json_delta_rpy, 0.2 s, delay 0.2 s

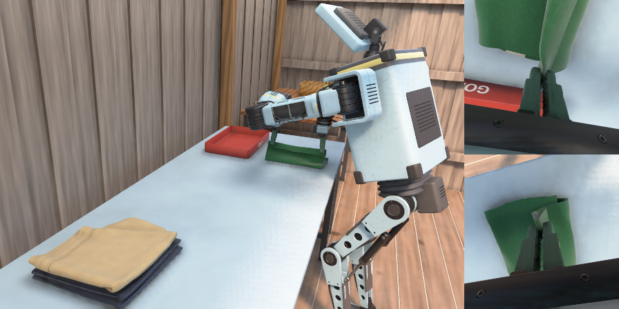R 269 2 87, -4 -1 -100, -40 92 0, 5. L 486 95 88, 12 6 -99, -39 92 1, 5. Base. Camera -576 1469 636, 65 -68 -34, -71 -71 4

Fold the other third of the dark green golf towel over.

{"right": {"position": {"x": 4.9, "y": -12.2, "z": -13.6}, "grip": 0.06}, "left": {"position": {"x": 5.0, "y": -12.4, "z": -13.5}, "rotation": {"roll": -0.3, "pitch": -0.2, "yaw": 0.3}, "grip": 0.06}}
